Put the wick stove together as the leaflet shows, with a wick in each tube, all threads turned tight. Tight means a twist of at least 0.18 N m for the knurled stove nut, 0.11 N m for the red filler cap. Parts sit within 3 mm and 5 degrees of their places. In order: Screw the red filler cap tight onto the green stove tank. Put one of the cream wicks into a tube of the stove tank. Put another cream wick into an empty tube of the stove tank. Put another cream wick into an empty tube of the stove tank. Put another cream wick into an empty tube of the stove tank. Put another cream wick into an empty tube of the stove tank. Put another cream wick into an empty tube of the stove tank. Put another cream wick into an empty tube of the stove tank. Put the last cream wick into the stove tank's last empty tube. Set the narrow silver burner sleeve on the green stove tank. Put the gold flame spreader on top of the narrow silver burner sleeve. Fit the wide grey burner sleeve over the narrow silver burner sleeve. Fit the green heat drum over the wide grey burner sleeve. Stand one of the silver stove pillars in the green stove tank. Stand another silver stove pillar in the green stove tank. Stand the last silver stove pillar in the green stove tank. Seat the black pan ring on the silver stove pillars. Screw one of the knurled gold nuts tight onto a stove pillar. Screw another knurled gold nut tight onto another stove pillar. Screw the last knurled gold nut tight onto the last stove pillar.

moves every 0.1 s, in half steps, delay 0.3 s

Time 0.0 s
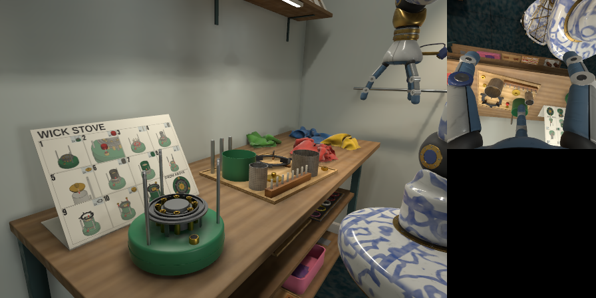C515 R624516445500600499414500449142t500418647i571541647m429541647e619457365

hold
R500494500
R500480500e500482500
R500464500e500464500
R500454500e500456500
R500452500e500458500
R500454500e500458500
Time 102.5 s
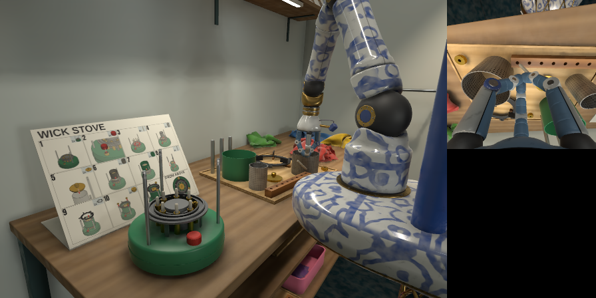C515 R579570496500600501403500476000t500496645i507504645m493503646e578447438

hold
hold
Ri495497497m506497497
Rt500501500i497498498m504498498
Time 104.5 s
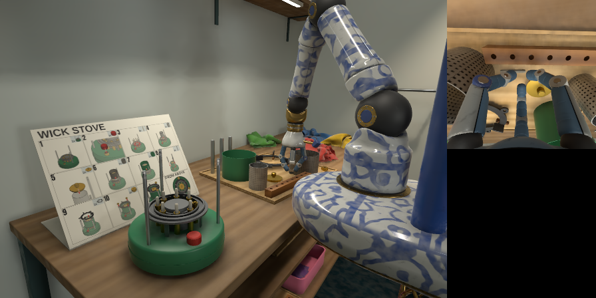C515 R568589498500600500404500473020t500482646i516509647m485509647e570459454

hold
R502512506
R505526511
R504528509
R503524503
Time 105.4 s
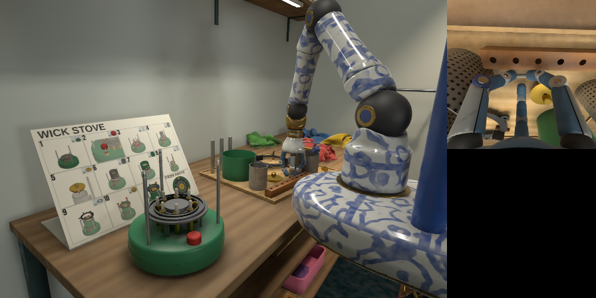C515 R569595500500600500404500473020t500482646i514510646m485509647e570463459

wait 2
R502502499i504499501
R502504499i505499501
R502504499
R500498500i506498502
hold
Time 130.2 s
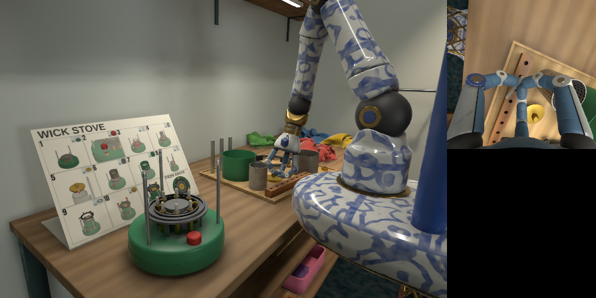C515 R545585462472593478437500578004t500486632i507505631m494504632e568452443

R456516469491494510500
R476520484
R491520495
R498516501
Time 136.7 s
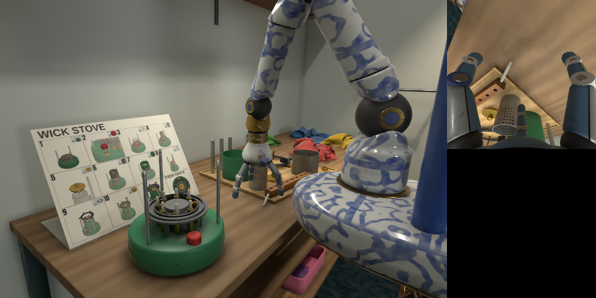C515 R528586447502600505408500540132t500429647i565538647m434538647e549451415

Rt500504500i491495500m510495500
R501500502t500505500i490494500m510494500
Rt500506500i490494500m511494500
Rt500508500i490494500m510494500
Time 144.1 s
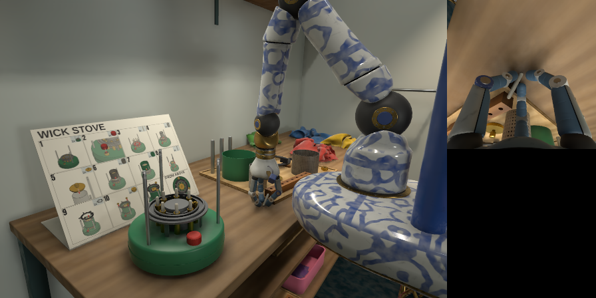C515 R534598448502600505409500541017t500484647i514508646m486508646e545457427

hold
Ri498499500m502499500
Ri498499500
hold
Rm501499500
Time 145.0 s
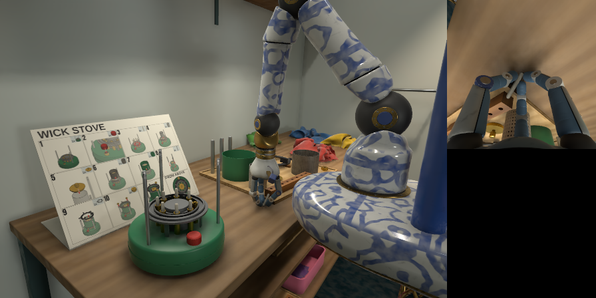C515 R534598448502600505409500541011t500484647i511506646m489506647e545457427

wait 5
Ri498499500m502499500
hold
hold
hold
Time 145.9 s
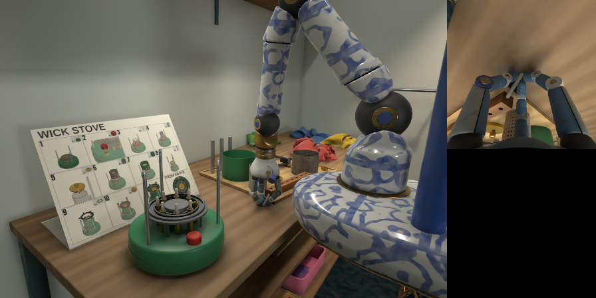C515 R534598448502600505409500541011t500484647i510506646m490506647e545457427

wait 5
Rt500503500
hold
hold
hold
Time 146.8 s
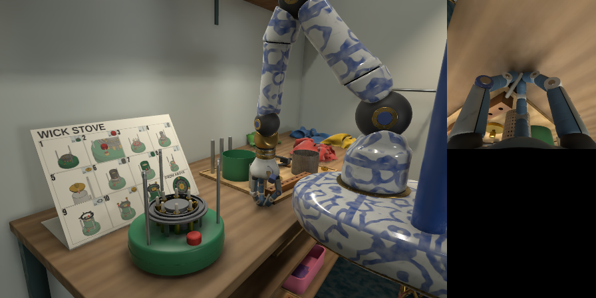C515 R534598448502600505409500541009t500484647i509505646m491505647e545457427

Ri499499500m502498499
Rm502497499
Ri499498500
Rm502497499
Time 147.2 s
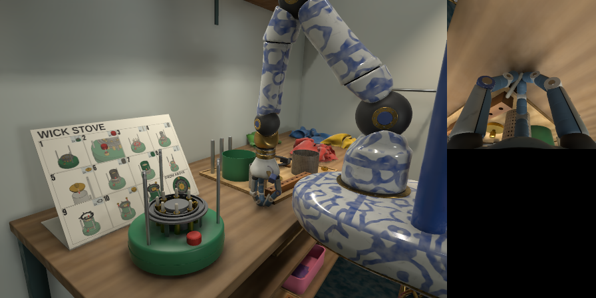C515 R534598448502600504409500541008t500485647i509505646m491506647e545457427

hold
hold
R500498500497502503500
R498494501493504505500
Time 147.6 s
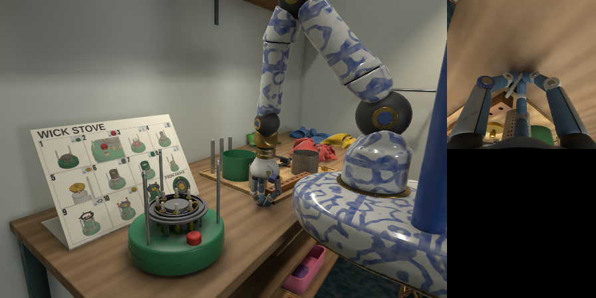C515 R534598448502600504409500541007t500485647i509505647m492505647e545457427

R497490503489508509500i500500499m500501500
R495488504485510511500i500501499
R494486507480512515500m499501500
R493486509477514518500i500501500m499500500
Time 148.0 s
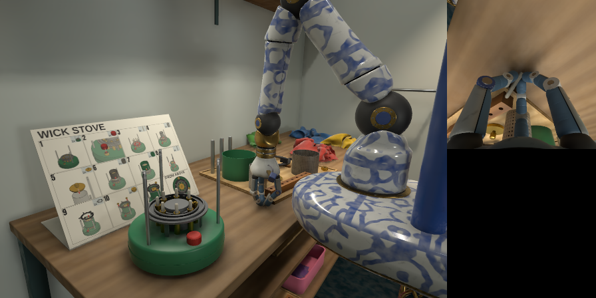C515 R534598448499600501410499543007t500485647i509505647m492505647e549456431

R494486511474516520500
R493488509472518521500i500499500m499498499
R492490512473518522500t500502500m500496499
R495490513473518522500m501496499
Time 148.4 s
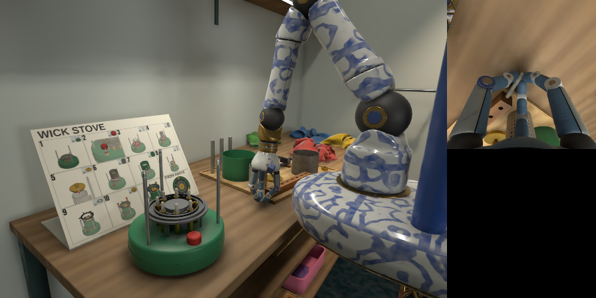C515 R532595449488598487415496552008t500485647i509506646m491506647e562456444

R497490512473518522500i500498500
R498490512473518522500
R500492511473516522500m503499499
R503494512473516522500m503500499
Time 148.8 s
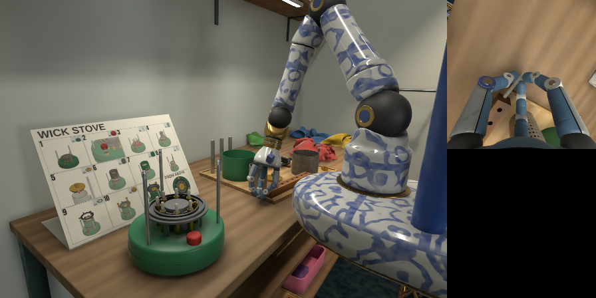C515 R530592451470591471424495564008t500486648i509506646m490504647e576460457

R503496512474516522500i499499500m504501499
R504496509477516518500e540534533
R503496507485510511500
hold
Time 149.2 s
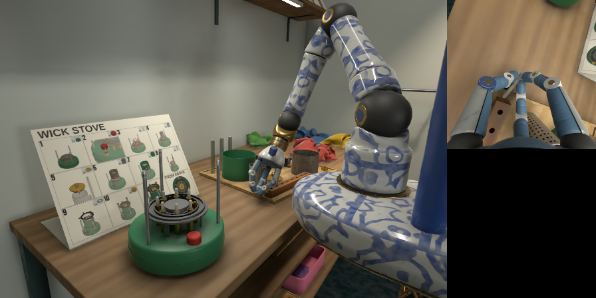C515 R530590453452578459433498574007t500486648i509505647m491505647e588467466

hold
hold
hold
R498508501501508502500
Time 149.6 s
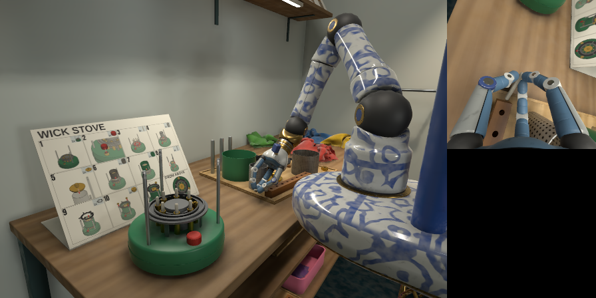C515 R530590454445570456438500578006t500486648i509504647m493506647e590469469

R499512503500514500500
R504508505502510499500
R506502504
hold
R501496502501500497500
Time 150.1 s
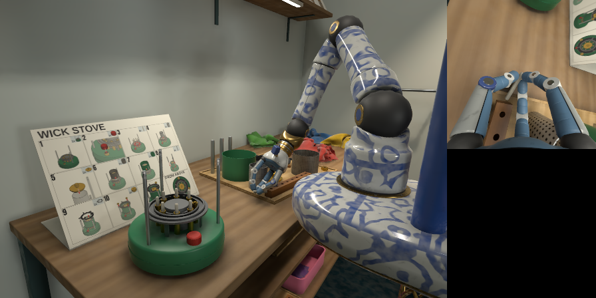C515 R530591454442570459442500582006t500486648i509504647m493506647e593471470

R501492502504500494500
R502492499506500493500
R502492499506500493500
R501490502505500491500
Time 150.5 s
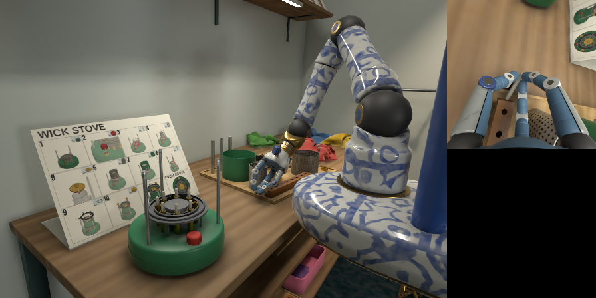C515 R530591455443572461443500582006t500486648i509504647m493506647e592469468

R501488502505500491500i500501499m498498500
R503490501505500491500m497498500
R505490502505500491500t500502500m496499501
R503490503507500491500i500501500m496498500
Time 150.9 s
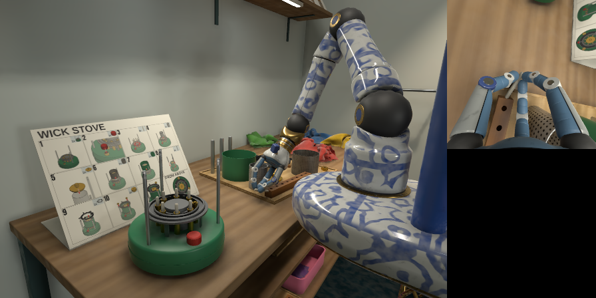C515 R531589455447577464443499582006t500486648i509505647m493506646e589464464

R503490503507500491500t500502500i500500501m498499501
R503492501505500491500m501500500
R503494501i500499500m502501500
hold
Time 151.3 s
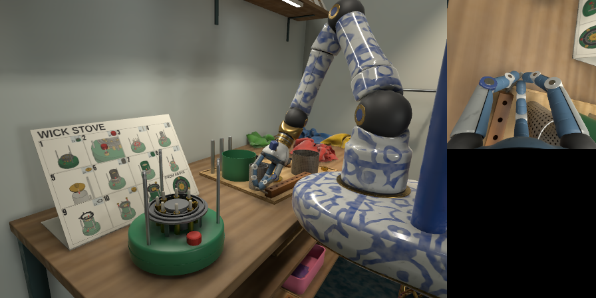C515 R532587456452582468443499582007t500488648i509506646m489504647e586460459

hold
R497498493508498488500
R496496484517496473500
R494496481521496467500
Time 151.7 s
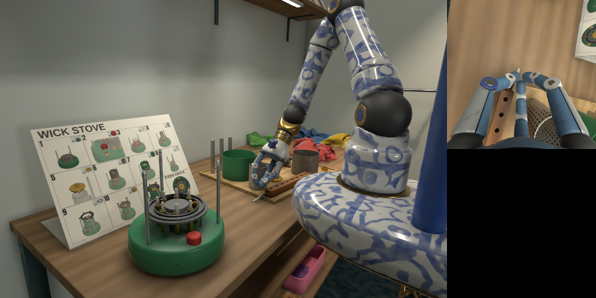C515 R532586456455584469443500582006t500488648i509505646m490505647e585458457

R494496481521496467500m501500500
R492496482522496469500
R492496482524496468500
R494498481524496468500
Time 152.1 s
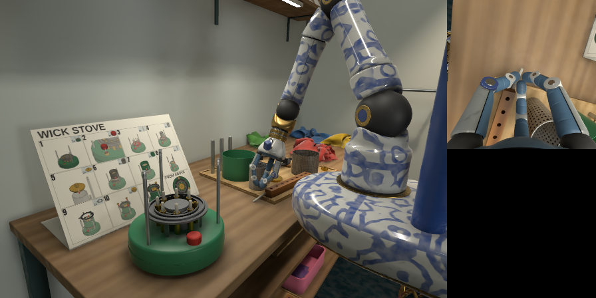C515 R532586453472593478441501581006t500488648i509505646m491505647e572452444

R494498481524496468500
R494498481523496466500
R494498481524496468500
R495500483522496471500
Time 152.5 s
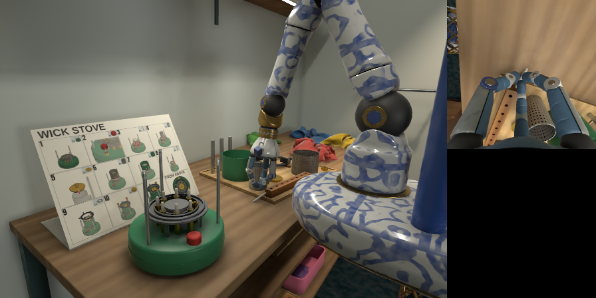C515 R531585450494600494439501579005t500488648i509505646m492505647e558450426

R496500486520496474500
R497500493
R499500498504500494500
hold
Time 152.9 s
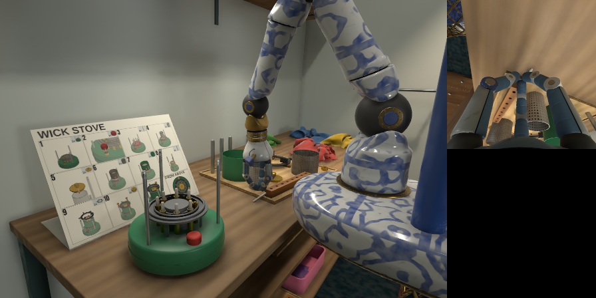C515 R531585447516598510437502578005t500488648i509505646m492505647e547452410

R500500500
Rm499500500
Rt500490503i509505504m491505503
Rt500472506i525515507m472516507
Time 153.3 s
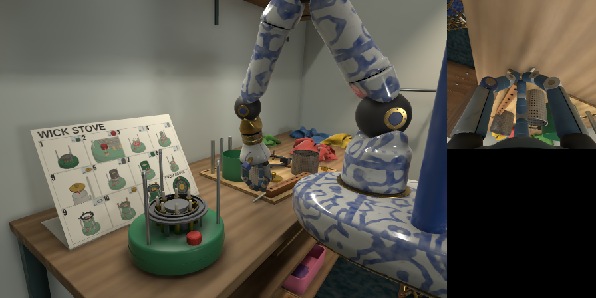C515 R531585447520597513437503577005t500488648i509505646m492505647e545453409

Rt500447504i544525505m456525505
Rt500447499i553531497m447531497
Rt500463495i539522494m464521494
Rt500479494i524514493m477513493
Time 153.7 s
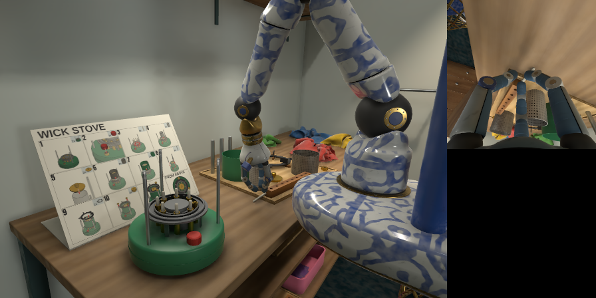C515 R531585447520597513437503577039t500471653i523513652m477513652e545453409

Rt500488496m490506496
hold
hold
R500500500500498500500t500505500i498499500m502499500
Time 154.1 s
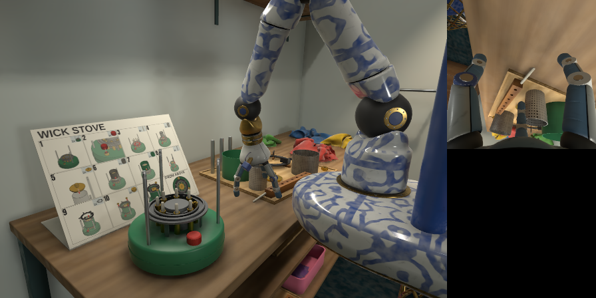C515 R531585447520597513437503577140t500423649i568539648m433539648e545453409

Rt500512499i493496500m507496500
Ri490494500m510494500
Rt500509499i490495500m509495500
Rt500507500i491495500m509495500
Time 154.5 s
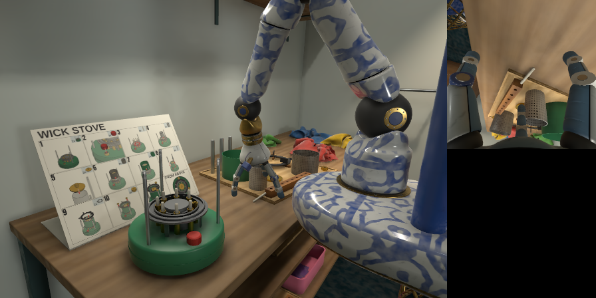C515 R531585447520597513436503577142t500421648i569540647m431540647e545453409

Rt500506500i491495499m509495499
Rt500505500i491494500m509495500
R501502502t500505500i490494500m509495500
Rt500506500i489494500m510494500
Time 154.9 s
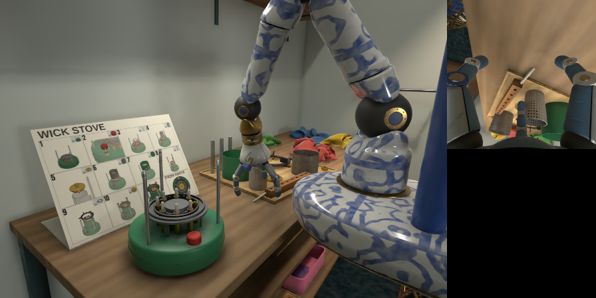C515 R531585447520597513436503577117t500434647i557533647m443533647e545453409

Rt500507500i490494500m510494500
R500500500t500508500i490494498m510494500
R499502503t500508500i490494494m510494495
Rt500508500i490494490m510494491
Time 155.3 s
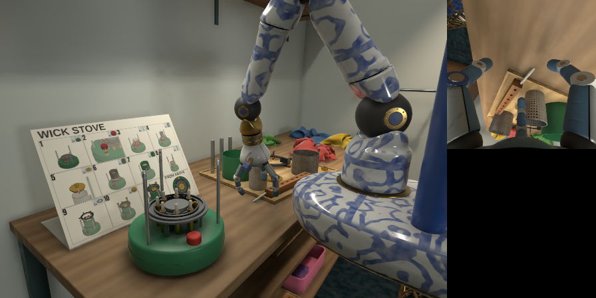C515 R531585447520597513436503577094t500441647i545526647m454527647e545453409

R501502502t500508500i489494488m510494488
R501502502t500510496i490494491m510494490
Rt500512491i490495495m510495494
R499502503t500512488i491495498m509495497
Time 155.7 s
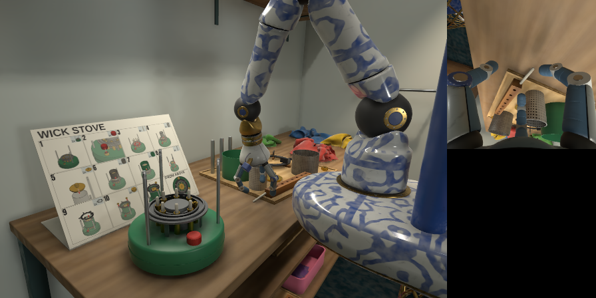C515 R531586447520597513436503577068t500450647i532518639m467519641e544454409

R499504503t500512490i490494500m509495499
Rt500510494i496497500
R501502502t500508497i496497500
R501504502t500506499i497498500m504497500
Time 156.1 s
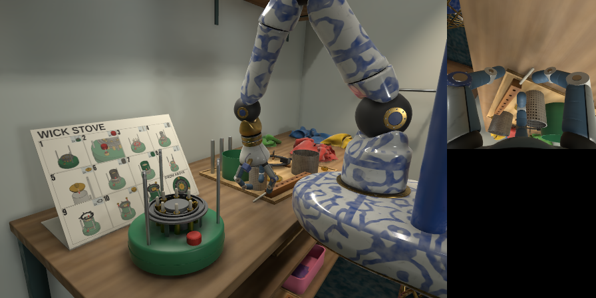C515 R531586448520597513436503577041t500465637i521512632m478513633e544454410

R499504503t500505500
R499504503t500504500
R500504504t500506500
R500504504t500505500
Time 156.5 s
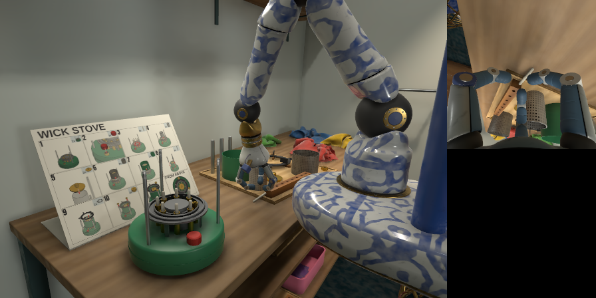C515 R530587448520597513436503577025t500475633i516509633m484509633e543455410

R499504503t500505500
R499504503t500501499i497499498m503499498
R498504505t500502500i500501500m501500500
R498504505i500501500
